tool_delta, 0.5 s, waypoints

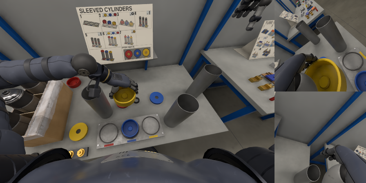R 360 113 378, 0 100 0, 26 0 97, 96, tips 15 -12 123, 21 106 124, 4 106 125, -13 107 122, -28 104 102. L -64 389 254, 0 100 0, -96 0 -26, 96, tips 16 17 119, 21 -110 121, 4 -108 125, -13 -105 122, -28 -103 103. Base. Head 0 55. Camera 1402, 0 82 57, 100 0 0

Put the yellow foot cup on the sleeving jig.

R500500500 L500500500t499494501i499506502m501508501r500501500l500500499 B467499541
